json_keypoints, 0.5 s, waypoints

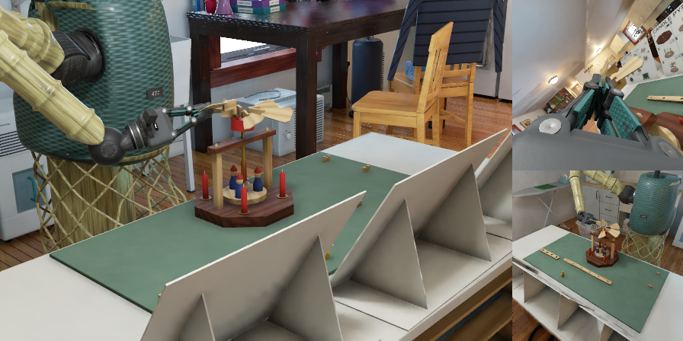R 618 -227 267, 51 82 25, 50 -5 -86, 1. Base. Camera 1743 -1377 702, -61 72 -34, 77 64 -2
{"arm": {"points": [556.5, -326.3, 237.6, 612.2, -226.8, 276.4, 623.1, -228.0, 258.0]}, "base": [0.0, 0.0, 0.000]}

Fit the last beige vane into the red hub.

{"arm": {"points": [558.5, -319.1, 237.4, 614.5, -219.6, 275.5, 624.5, -220.7, 258.3]}}
